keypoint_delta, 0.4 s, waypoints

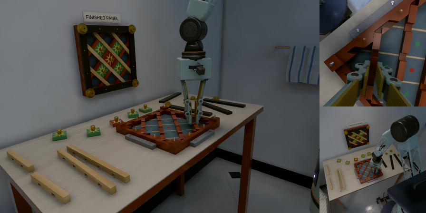R 126 315 862, 0 100 0, -100 0 -7, 15. Base. Camera 359, -1 29 96, 100 3 0

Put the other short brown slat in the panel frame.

R500507500510500501490500500 B500500500
